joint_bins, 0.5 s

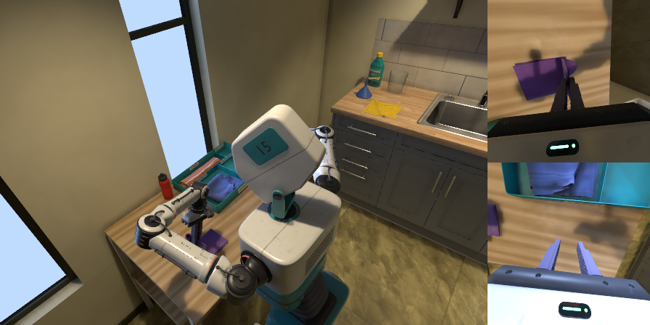R joints 101 62 -95 105 -82 91 43, 443 -303 142, 0 5 -100, 0 -100 -5, 43. L joints 107 17 -112 96 100 -88 -105, 440 118 98, 0 29 -96, 0 96 29, 7. Torso joints 330. Base. Camera -289 524 1132, 55 -56 -62, -75 -66 -7

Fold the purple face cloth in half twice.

127 137 129 124 127 130 116 85 118 80 125 90 131 110 137 13 128 128 128 128
